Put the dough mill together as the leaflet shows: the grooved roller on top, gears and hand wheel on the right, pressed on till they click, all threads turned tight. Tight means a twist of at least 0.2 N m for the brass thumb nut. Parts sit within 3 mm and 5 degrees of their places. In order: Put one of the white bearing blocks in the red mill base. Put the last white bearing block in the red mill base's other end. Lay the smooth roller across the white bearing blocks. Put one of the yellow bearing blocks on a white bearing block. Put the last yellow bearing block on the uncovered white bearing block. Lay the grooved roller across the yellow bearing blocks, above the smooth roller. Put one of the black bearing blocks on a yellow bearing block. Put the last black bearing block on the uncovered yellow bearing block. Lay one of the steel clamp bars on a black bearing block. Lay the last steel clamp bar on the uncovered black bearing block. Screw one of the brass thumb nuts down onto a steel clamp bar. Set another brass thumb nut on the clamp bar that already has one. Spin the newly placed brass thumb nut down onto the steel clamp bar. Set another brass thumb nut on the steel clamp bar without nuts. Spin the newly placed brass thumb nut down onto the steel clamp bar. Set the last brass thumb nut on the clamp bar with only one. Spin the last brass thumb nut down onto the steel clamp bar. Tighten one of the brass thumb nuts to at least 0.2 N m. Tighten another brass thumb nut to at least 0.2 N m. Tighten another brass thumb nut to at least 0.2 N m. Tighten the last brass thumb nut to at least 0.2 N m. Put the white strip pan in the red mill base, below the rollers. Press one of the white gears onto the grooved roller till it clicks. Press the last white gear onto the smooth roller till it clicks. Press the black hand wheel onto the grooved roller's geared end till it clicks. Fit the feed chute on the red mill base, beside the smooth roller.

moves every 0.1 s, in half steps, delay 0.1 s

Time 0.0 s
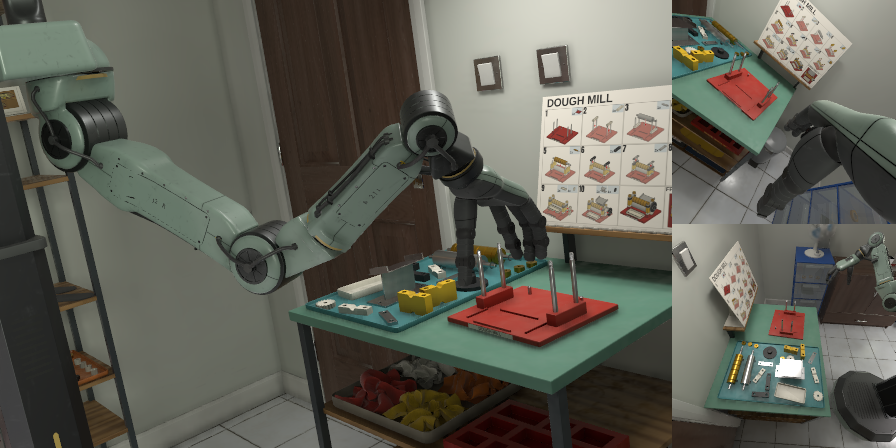C511 R549574513500600500576500565115t519487648i527625649m505626650r484626645e464560524

hold
Rm500498500
Ri497500500m500477498r500488501
Ri495500500m501448482r500451492
Ri493500499m502436455r502430465
Rm502455450r503441438
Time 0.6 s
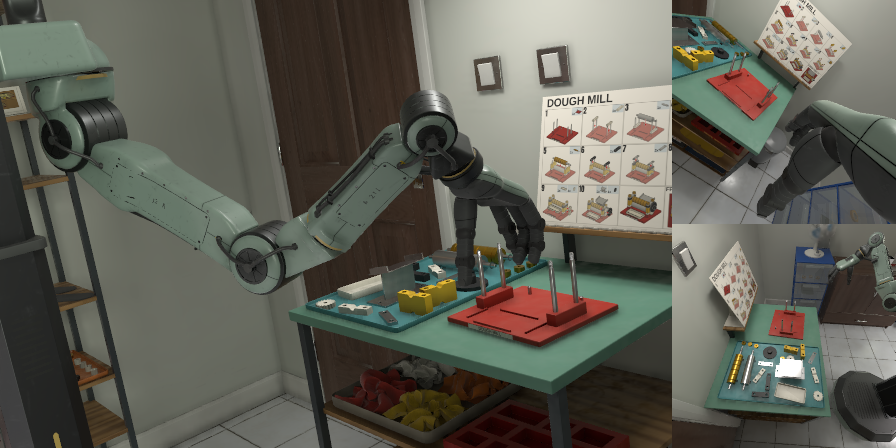C511 R549574513500600500576500565091t519487648i522623649m506572629r483575635e464560524

Rm502481465r503473446
Rm501496487r501495471
Rm500498492r500500491
Rm500500494
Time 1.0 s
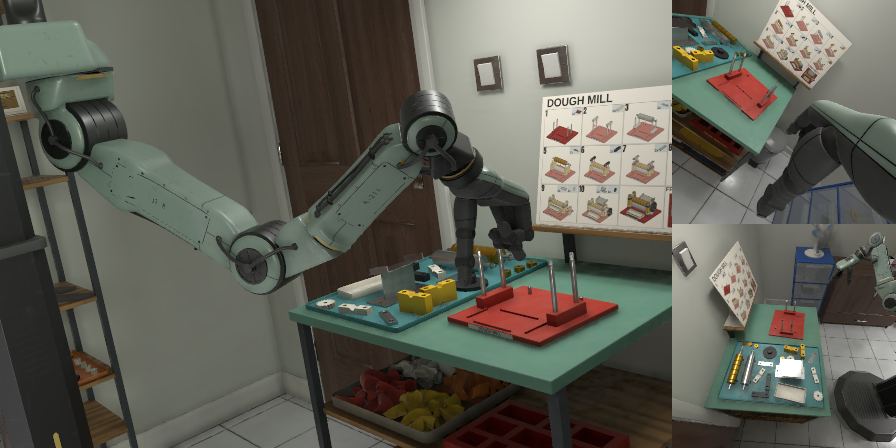C511 R549574513500600500576500565081t520487647i520621650m508553595r486548581e464561524

R500494500m500500496r500500499
R500480500e500482500
R500466500e500466500
R500462500e498460500
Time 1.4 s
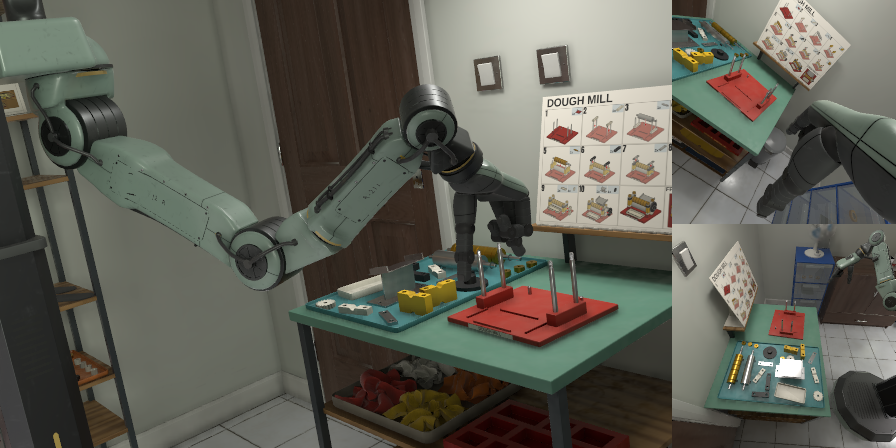C511 R549569513500600500576500565081t520487647i520621650m508553590r487548580e464557524

R498470502e498468502
R500484502
hold
R500500500
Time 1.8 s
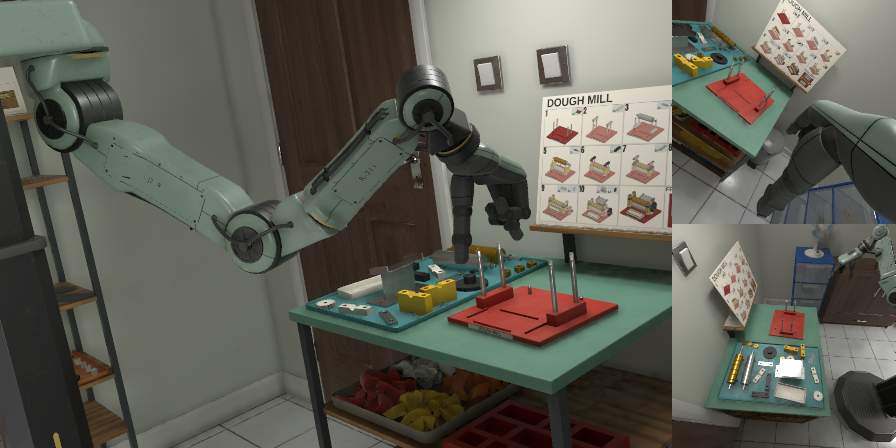C511 R549566513500600500576500565081t520487647i520621650m508553590r487548580e464552524

hold
hold
R490506519502506500500t500501500i499500500
R481514542504512502500t500504501i500496500
R473522565506518505500t500507501
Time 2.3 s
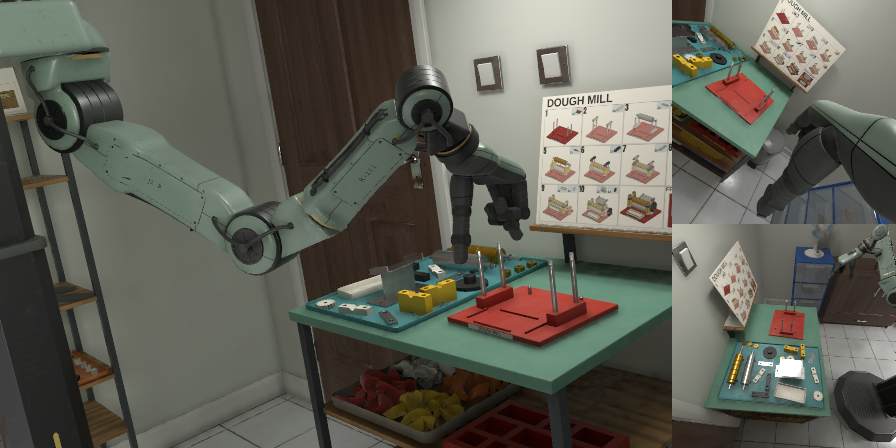C511 R548566514500600501577500563080t520487648i520620650m508553590r487548580e463554525

R467526579506524505500t500508501i500496500
R464530587508526505500t500506500i500495500
R462530590509526505500t500505500
R460530590509526505500t500502500i500499500
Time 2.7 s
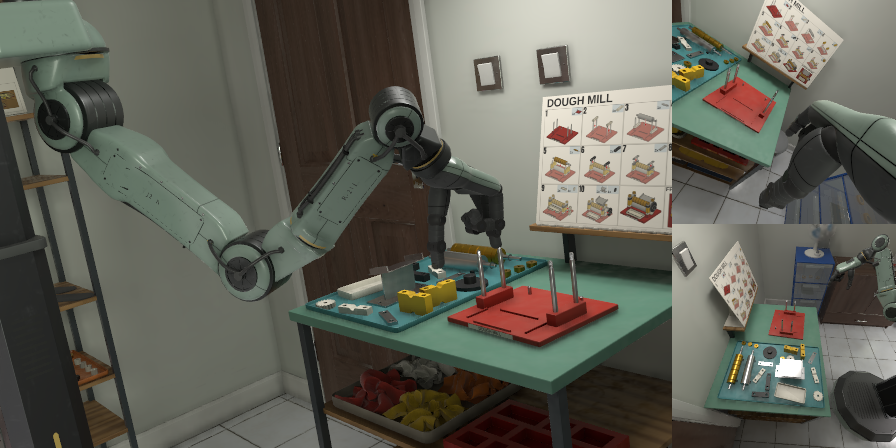C511 R541571531498600505587500549068t520496649i519615650m508553590r487548580e456567535

R460530590508526505500t500509501i500492501m500500498r500500499
R462530590508526505500t500502500i500499500m500499500r500501500
R462532590510526503500t500505500i500496500m500500499
R460532588510526503500t500498499i500504499m500500501r500500501
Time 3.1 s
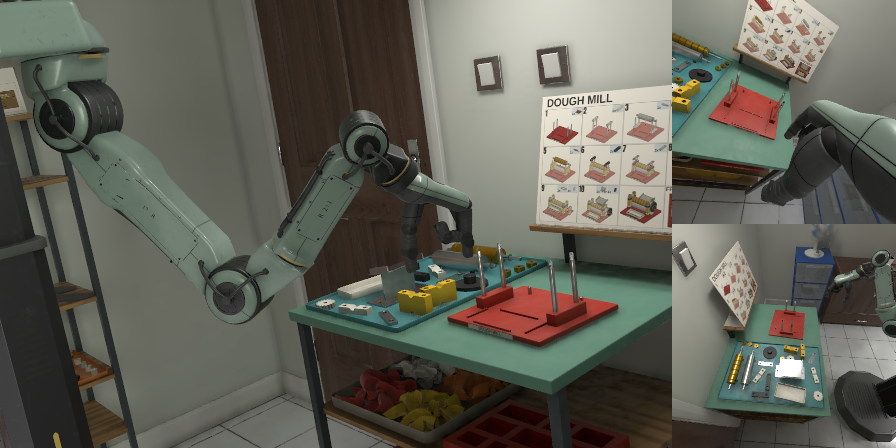C511 R531579553497599513596500528059t520502649i520609651m508552589r486549579e442582551

R460530588510524503500
R460530590510524503500
R462530590510526501500
R460530590510526501500
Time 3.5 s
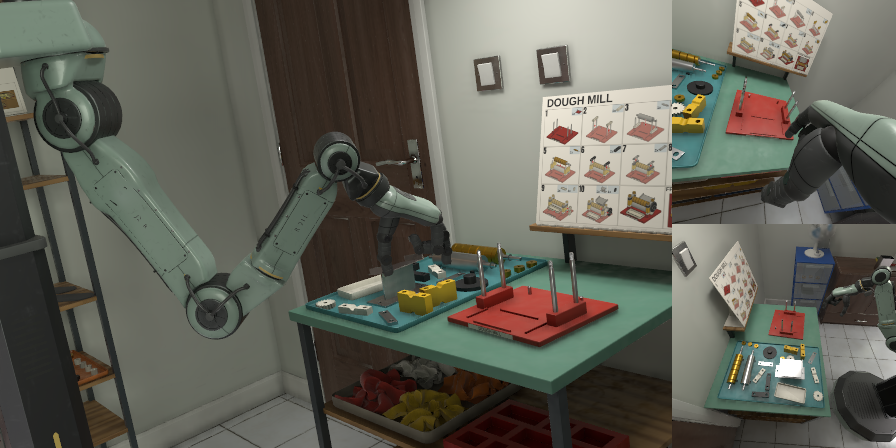C511 R523586573498598520600500508062t520501648i520612650m508553590r487548580e429589561

R460530590510526501500
R460532590510526499500
R460532590510526499500
R458530590508526499500
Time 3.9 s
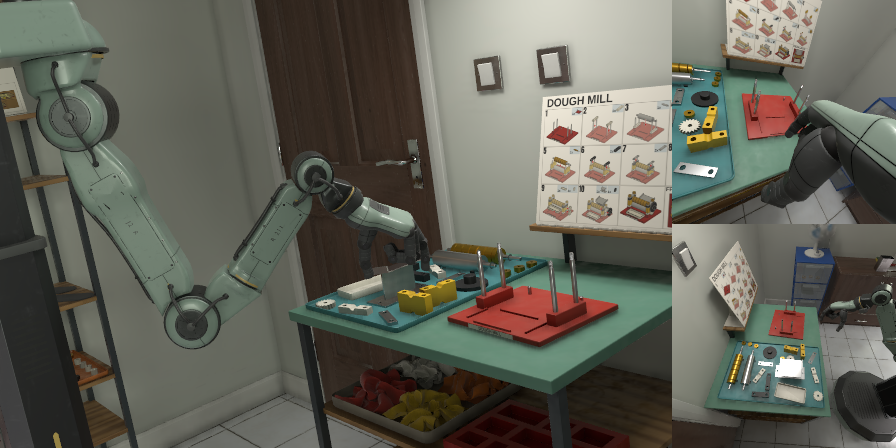C511 R514592594503596527599500488062t520501648i520612650m508553590r487548580e414594568

R458530590508526497500
R460532590510526497500
R460532590510526497500
R460530590510526497500
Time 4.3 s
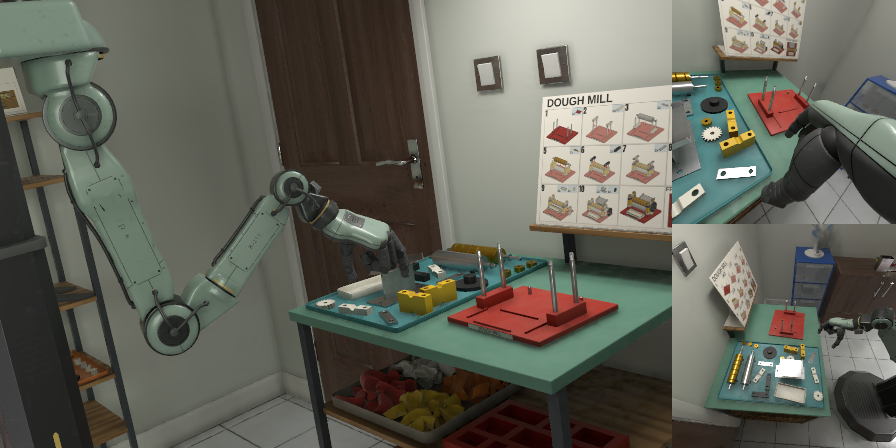C511 R505599614511594532595500467062t520501648i520612650m508553590r487548580e404596571

R458532590508526497500
R460532590508526497500
R460532590508524497500
R460532586508524497500
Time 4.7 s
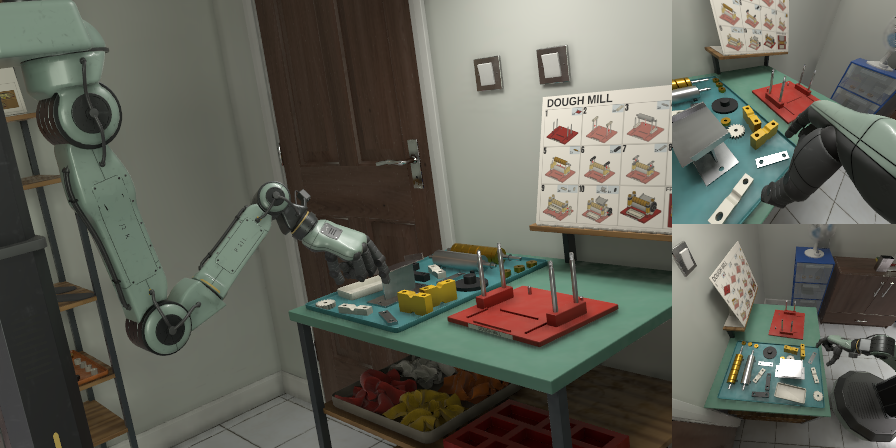C511 R497605631520592534587499451062t520501648i520612650m508553590r487548580e401596573

R465536577508522497500
R476538554506514497500
R487536529504506498500
R495524509502502500500
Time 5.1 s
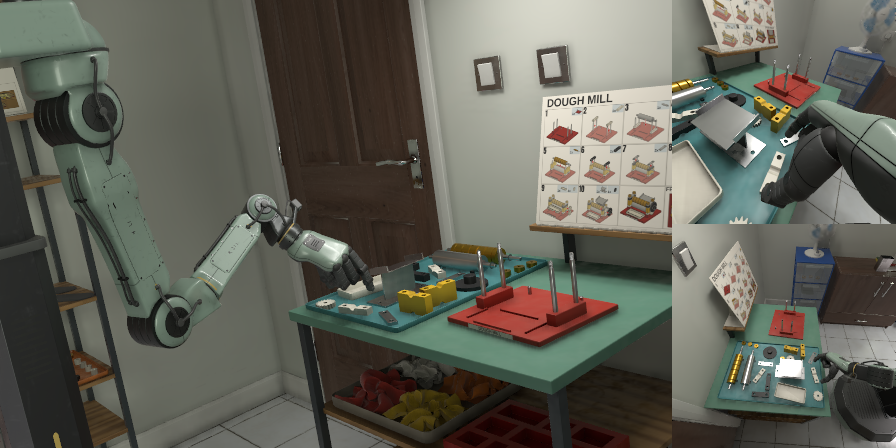C511 R490614648529589535578499437062t520501648i520612650m508553590r487548580e400596579

hold
hold
hold
hold
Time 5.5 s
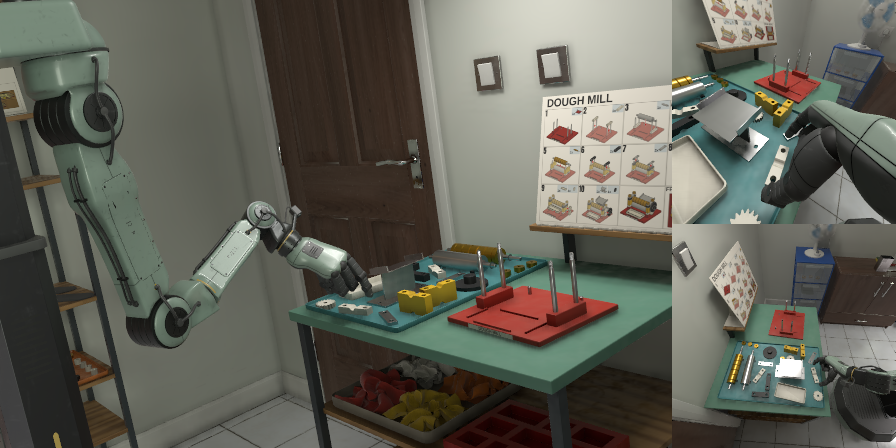C511 R490616649529589535578500437062t520501648i520612650m508553590r487548580e400596578

R504520498500500502500
R506540499
R506546501
R502540500t500503500i500497500
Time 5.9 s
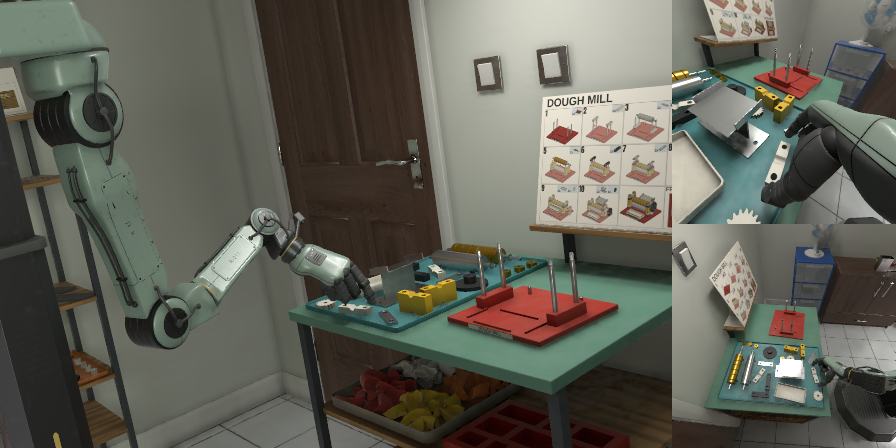C511 R491623649528589535578500437062t520501648i520612650m508553590r487548580e400596577

R502522498t500506501i500496501m500500499r500500499
R504506496t500510501i500492501m500500497r500500497
Rt499500500i500499500m501500500r500500499
Rm500500501r500500501
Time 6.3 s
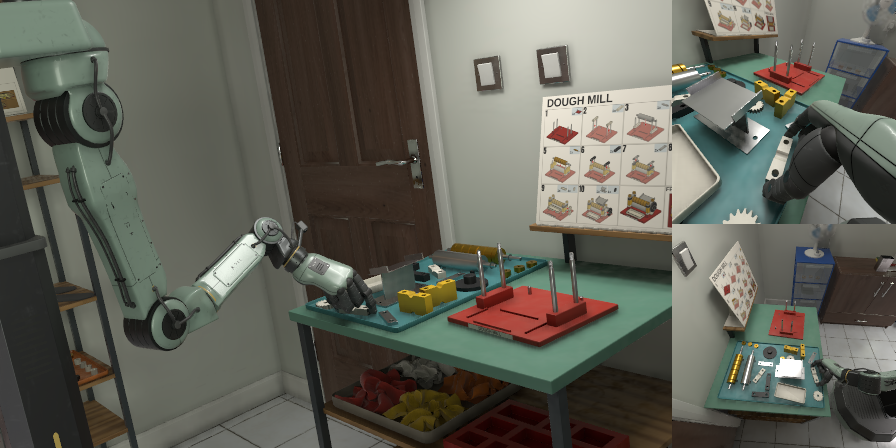C511 R491626648528589535578500437055t520506649i520607650m508553588r487548578e399596577

Rt500501500i500499500
Rt501512500i501490500m500500498r500500498
Rt501520500i501482500m500500496r500500496
Rt501521499i501480500
Rt501523498i502479499m500500496r500500497
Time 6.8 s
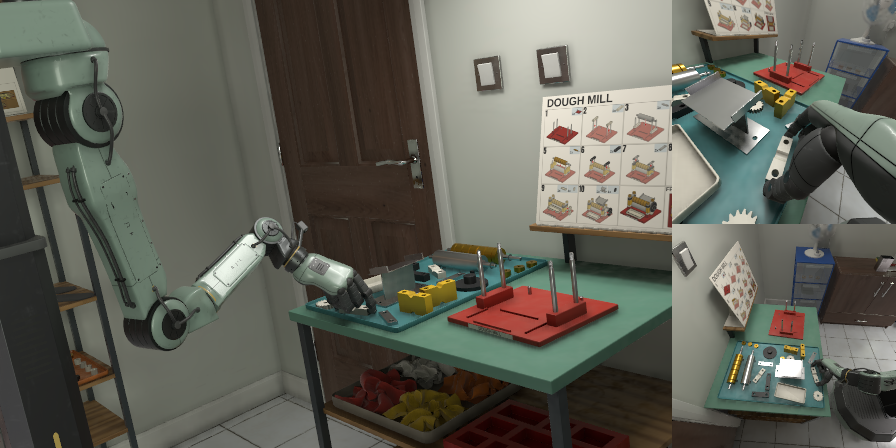C511 R491626648528589535578500437053t520507649i520605650m508553587r487548577e399596577

Ri502479499m500500496r500500497
Rt501521499m500500496r500500497
Rm500500496r500501497
Rm500500496r500501497
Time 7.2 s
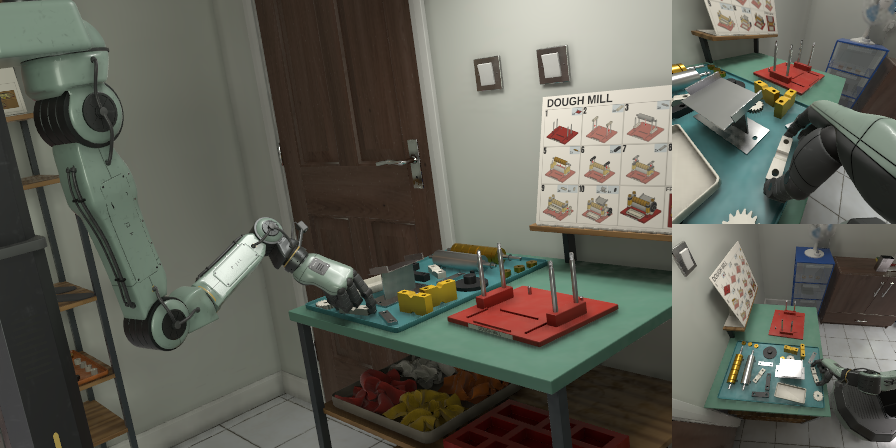C511 R491626648528589535578500437052t520508649i520605650m508553581r487548573e399596577

R500496500
R502478500500496502500i501479499m500501497r500501497
R506456505498488502500
R515434510491474505500
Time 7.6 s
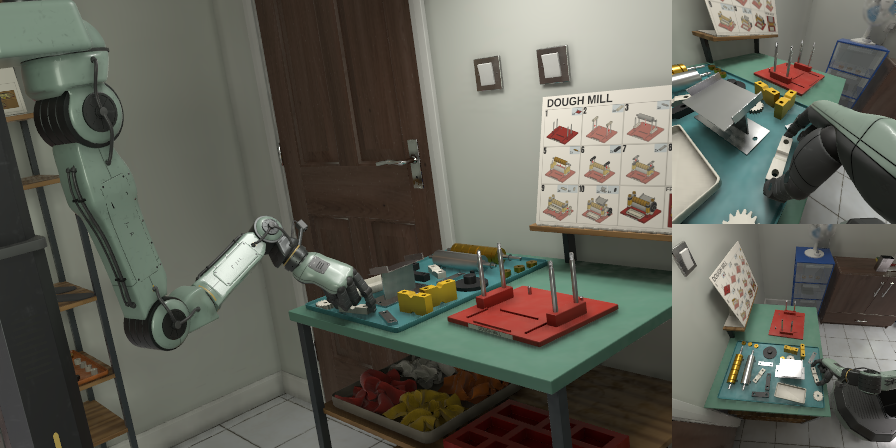C511 R492622648527590536579501439052t520508649i520605650m508553577r486550569e400596577

R524420517487458509500m500501499r500502498
R530414519485450508500
R530416521483446506500
R528416521483444504500
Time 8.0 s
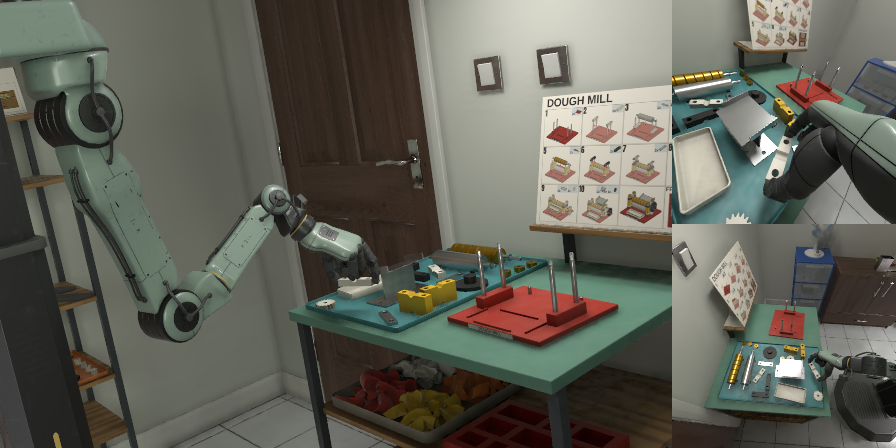C511 R496605652511594532594501467053t520508649i520605650m508555576r486552567e410593585

R528414523484444502500
R528414523482444500500
R528414523480444500500
R528414523480444498500
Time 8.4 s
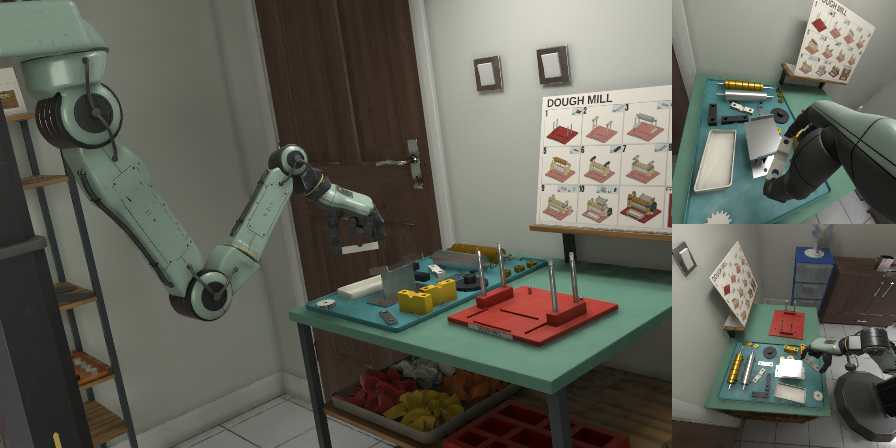C511 R502587656498598520600500509053t520508649i520605650m508555576r486552567e426585595

R526414523482444496500
R524418523485446494500
R522422521487450492500
R516438516489460493500
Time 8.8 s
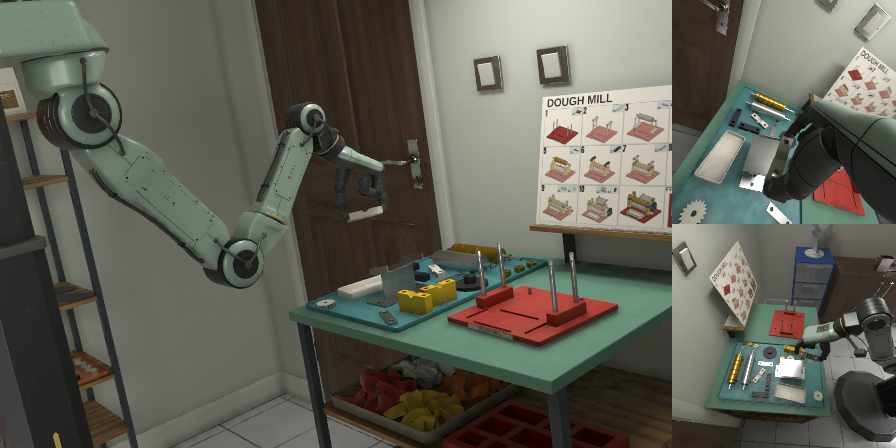C511 R507569661496600505587501549053t520508649i520605650m508555576r486552567e441574604

R513456511493472493500
R505476507496484498500
R502490502
R500498500502500500500
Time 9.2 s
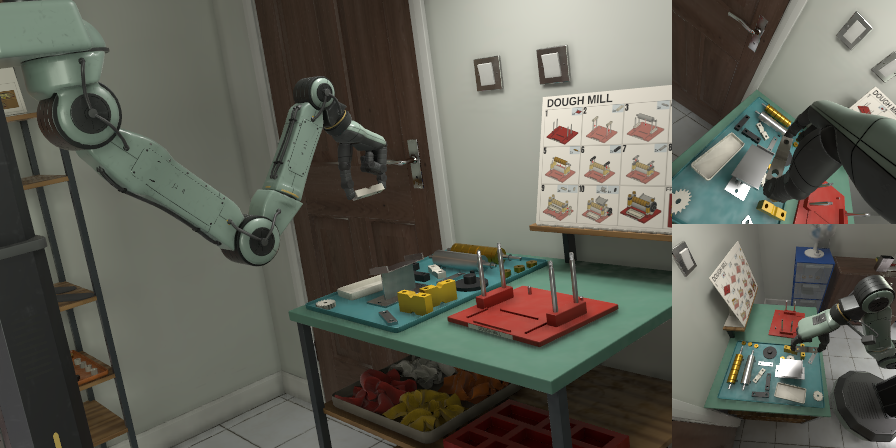C511 R509560663499600499577501564053t520508649i520605650m508555576r486552567e446569607

R500500500
hold
B500500494
B500500482
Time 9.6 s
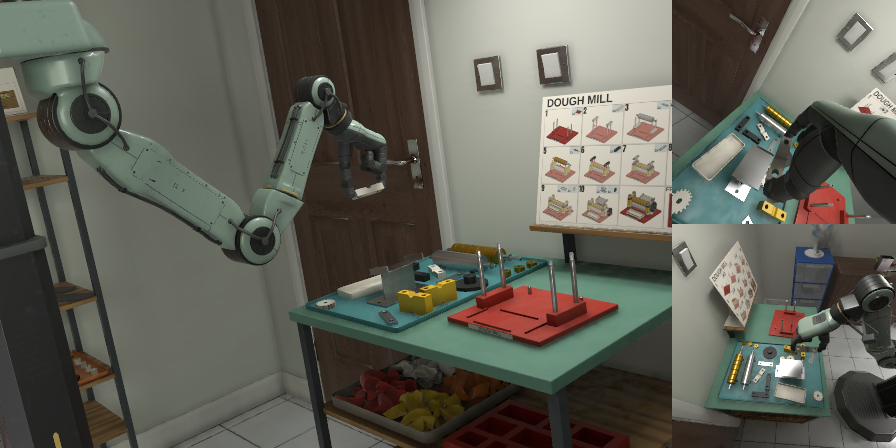C511 R509560663499600500577500564053t520508649i520605650m508555576r486552567e446569606

B500500469
R502500496 B500500458
B500500449
R502500496 B500500444
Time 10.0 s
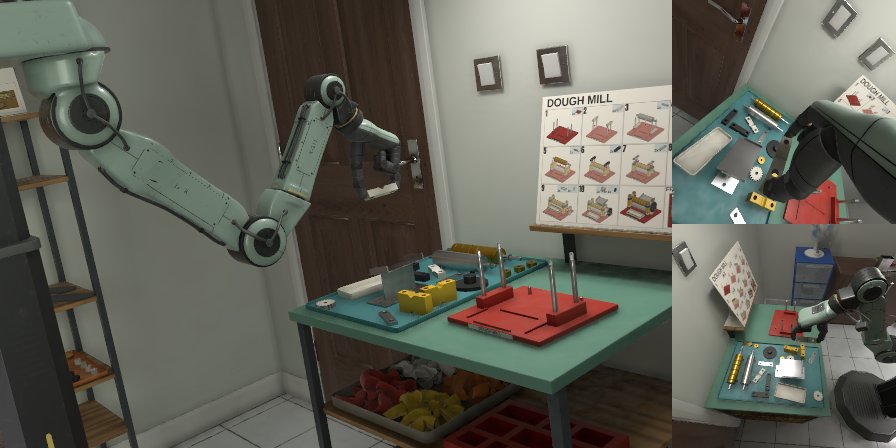C511 R520561648499600500583500556053t520508649i520605650m508555576r486552567e452569597

B500500443
Rt500522498 B500500445
B500500451
B500500460
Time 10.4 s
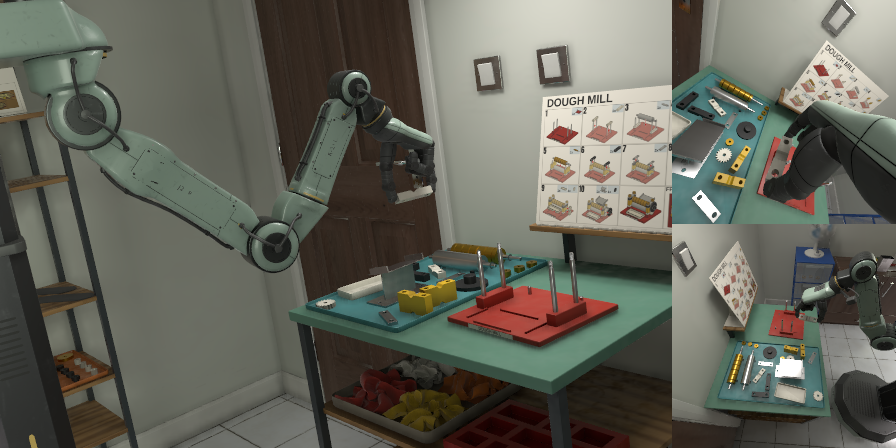C511 R535561621499600501591500541053t519508649i520605650m508555576r486552567e459569583

R498498502 B500500470
R498498504 B500500483
R497500506 B503500495
R500500504 B511500500
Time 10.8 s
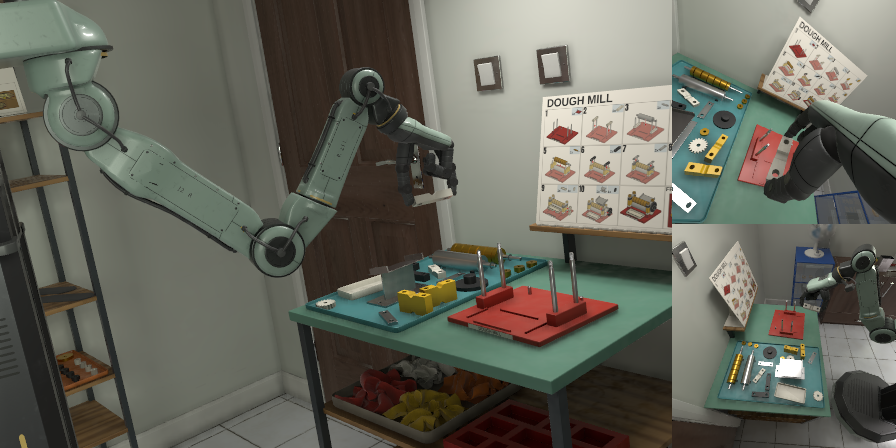C511 R540560609499600501594500534053t519508649i520605650m508555576r486552567e461569578

R502502502498500500500 B524500501
R506504501 B536500501
B546500501
B551500500
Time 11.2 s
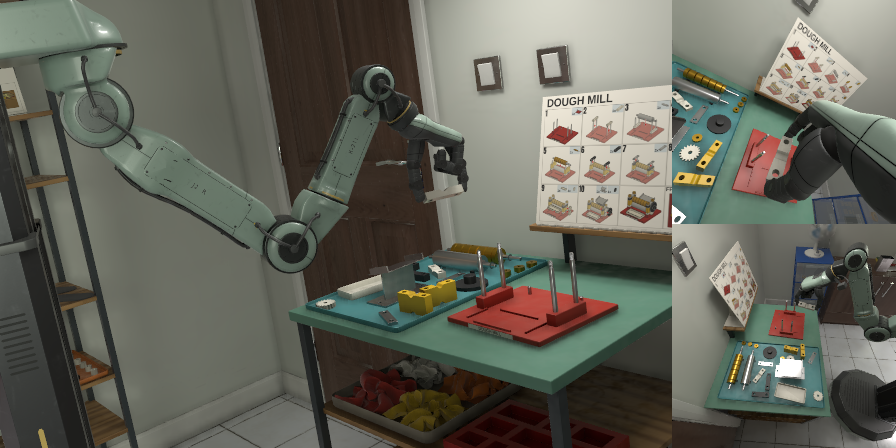C511 R548560613500600500594500534053t519508649i520605650m508555576r486552567e469569582

B552500500
B549500500
B542500500
B532500500
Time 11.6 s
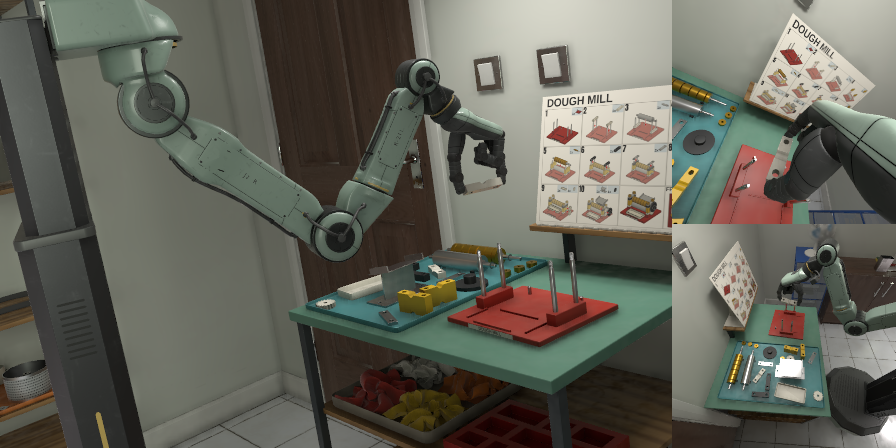C511 R572561622499600500594501534053t519508649i520605650m508555576r486552567e494569591

B520500500
B510500500
B511500500
B522500500
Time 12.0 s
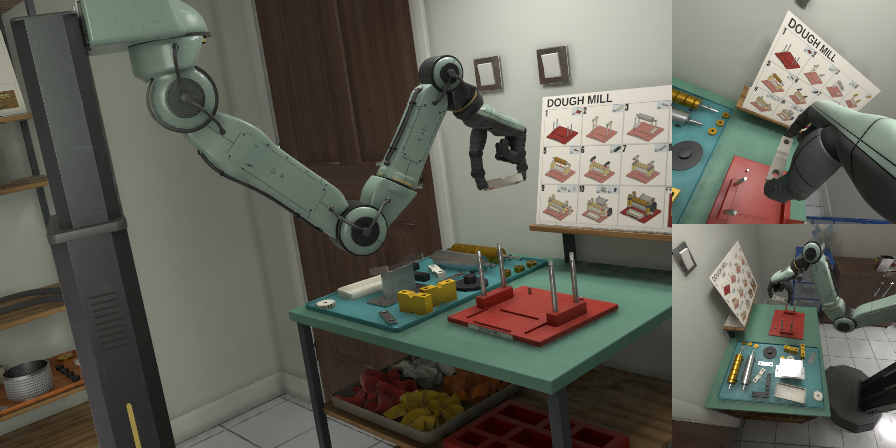C511 R579561624499600500594501534053t519508649i520605650m508555576r486552567e501569593

B530500500
B527500500
B516500500
hold
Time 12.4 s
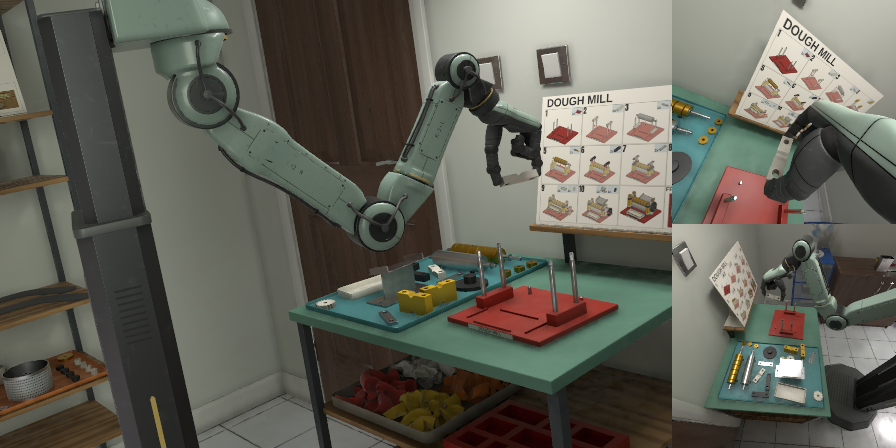C511 R591562629499600500594501534053t519508649i520605650m508555576r486552567e511569597

hold
hold
hold
hold
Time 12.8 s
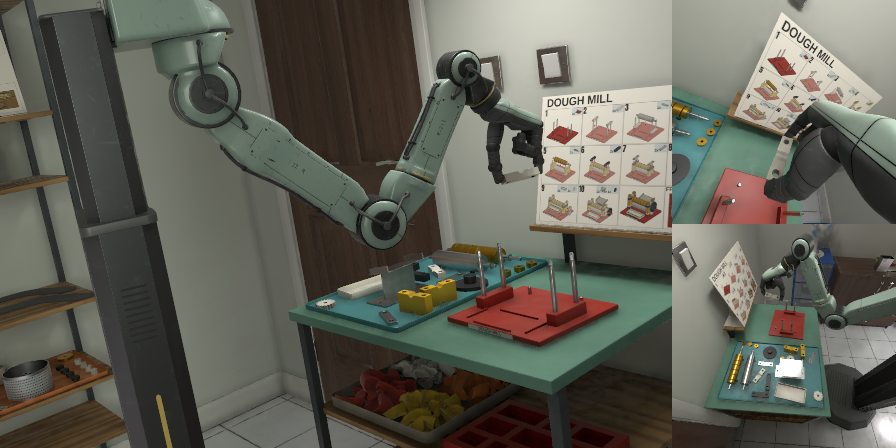C511 R589560628500600500594500534053t519508649i520605650m508555576r486552567e511569597

hold
Rt502522499
hold
hold
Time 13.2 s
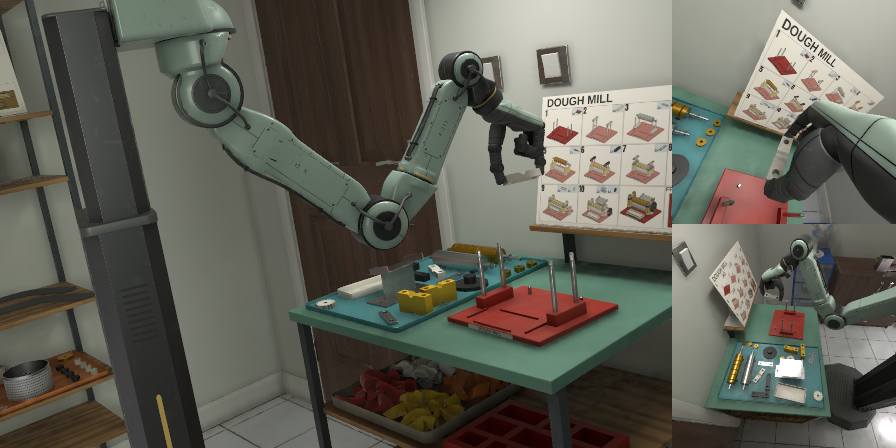C511 R590560628500600500594500534053t519508649i520605650m508555576r486552567e511569597

hold
hold
hold
hold
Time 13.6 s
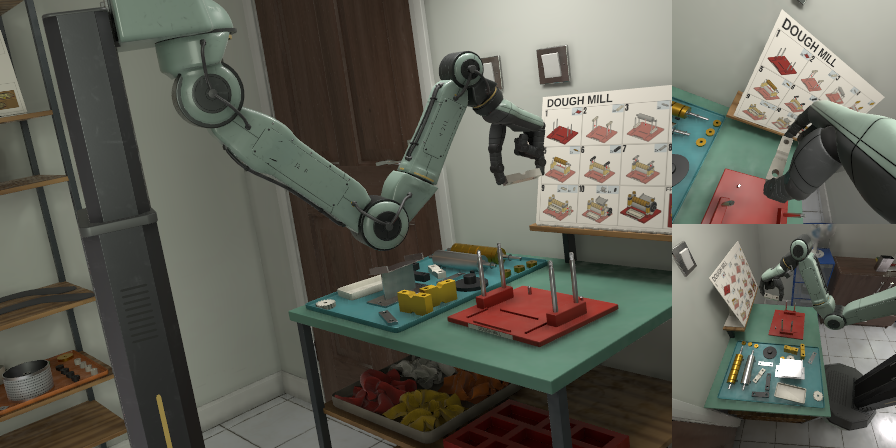C511 R590561628499600500594501534053t519508649i520605650m508555576r486552567e511569597

hold
R498500500
R491496493506496503500
R482500484513492506500
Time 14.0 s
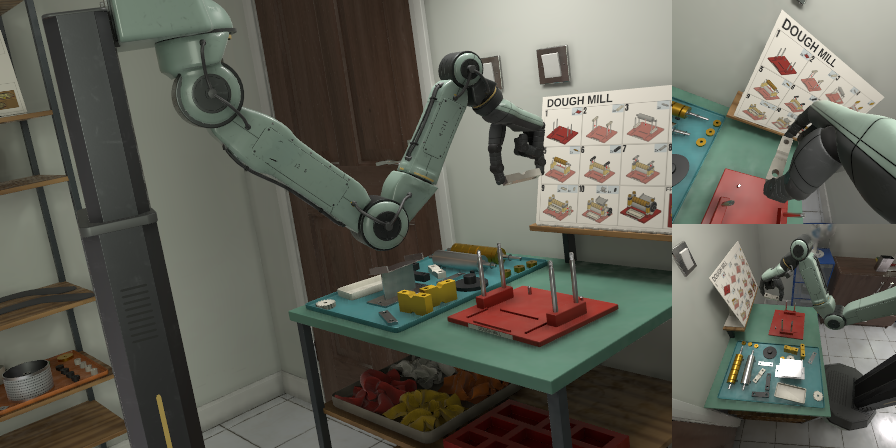C511 R590561628499600500594501534053t519508649i520605650m508555576r486552567e511569597

R471528473521490508500
R462560466527486511500
R456576463531484513500
R456580463532484516500
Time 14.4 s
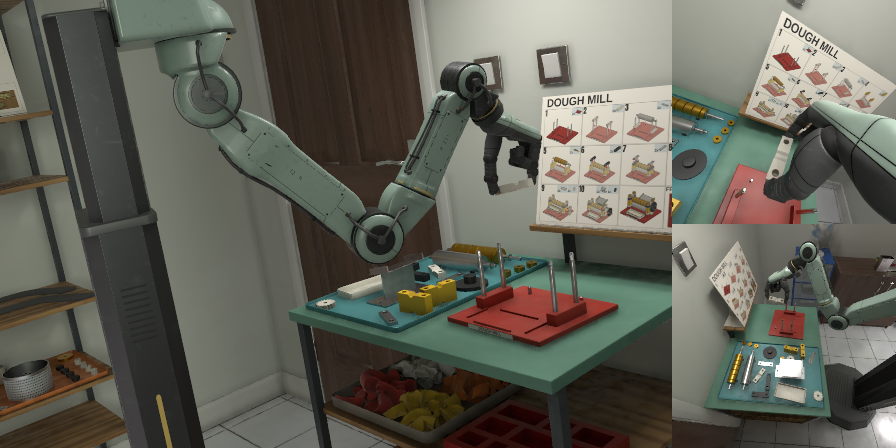C511 R582569623492598517590500543053t520508649i520605650m508555576r486552567e503578585

R458580465530484515500
R463574468527486515500
R472558477519490512500
R482542484513492508500
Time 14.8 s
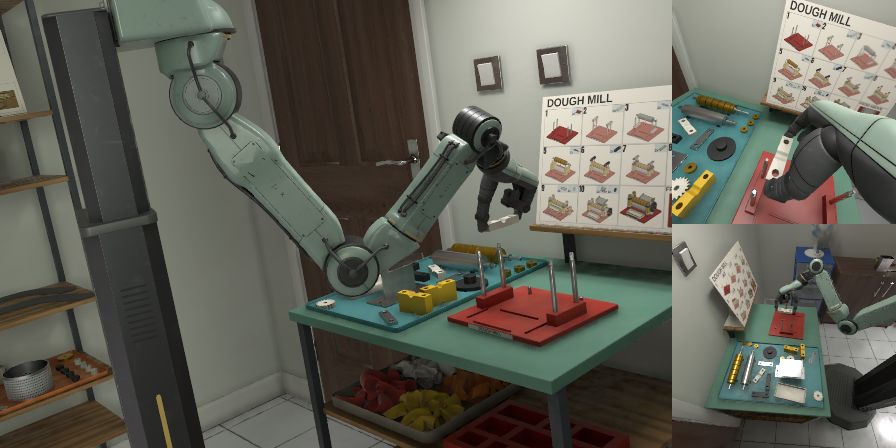C511 R574583617480592533585500552053t519508649i520605650m508555576r486552567e493584577

R491524493506496505500
hold
hold
hold
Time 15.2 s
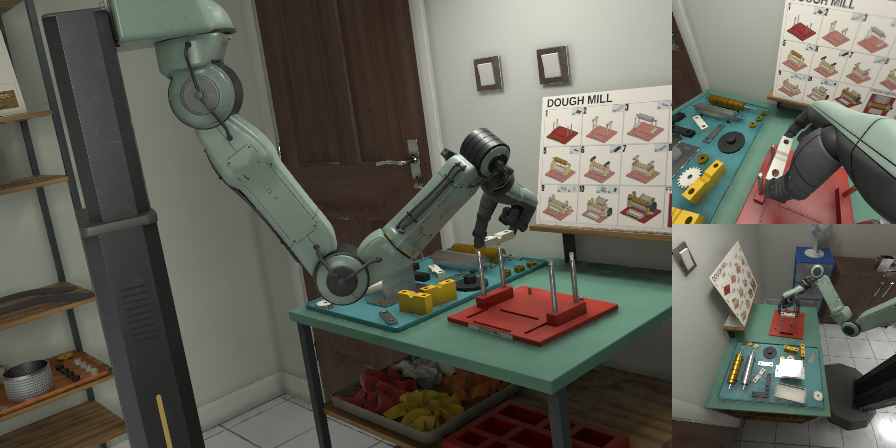C511 R571589615475589538584500555053t519508649i520605650m508555576r486552567e490586575

hold
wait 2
R488502515
R479504528
R481510526500498498500
